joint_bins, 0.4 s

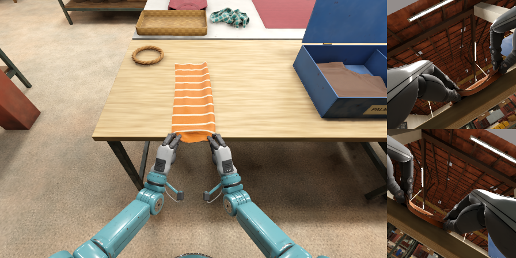R joints 12 2 -30 58 19 53 -9, 523 -63 12, 93 29 -24, 24 1 97, 0, tips 15 42 125, 21 50 126, 5 50 125. L joints 14 4 -34 58 22 53 -10, 525 58 13, 92 -32 -24, -24 2 -97, 0, tips 16 -40 126, 22 -53 127, 4 -49 126. Torso joints 314. Base. Head 0 52. Camera 141 0 563, 61 0 -79, 0 -100 0

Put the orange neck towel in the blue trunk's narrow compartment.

124 134 128 145 130 109 129 0 128 128 128 128 128 128 128 128 128 123 133 129 145 130 110 127 0 128 128 128 128 128 128 128 128 128 128 128 128 128 128 128
